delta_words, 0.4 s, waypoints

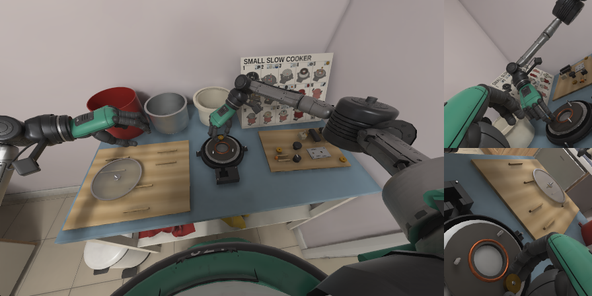R 0 463 427, 0 100 1, -88 0 -48, 22, tips 15 28 124, 23 66 125, 6 64 125, -10 41 66, -21 39 59. L -236 316 290, 51 81 28, -72 58 -38, 46, tips 15 -16 125, 24 -77 125, 6 -77 125, -10 -40 66, -21 -39 60. Base. Head -9 48. Camera 513, 1 79 62, 100 -1 0

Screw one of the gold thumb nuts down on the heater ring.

R right 1 away 1 cw 4 close 17t500506499i500497500m500496499r500500499l500500500 L right 0t500501500i500501500m500501500r500500500l500500500 B500500500
